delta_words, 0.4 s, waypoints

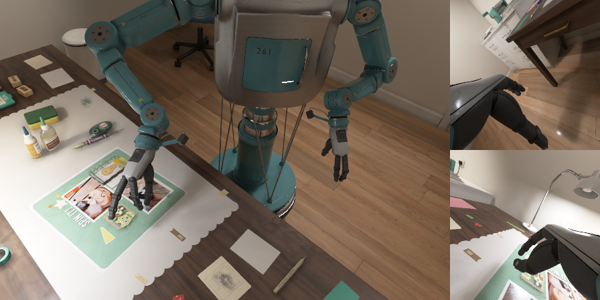R -182 688 511, 9 88 -46, -49 -36 -79, 48, tips 19 35 124, 21 60 126, 4 136 117. L 393 803 771, 0 100 0, -19 0 98, 96, tips 15 12 123, 21 -106 124, 4 -106 125. Camera 1498, 3 69 72, 100 -4 0

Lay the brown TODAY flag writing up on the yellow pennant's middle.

R right 100 down 10 away 51 tipaway 28 ccw 7 tipright 4 close 1t500500500i501500500 L right 0
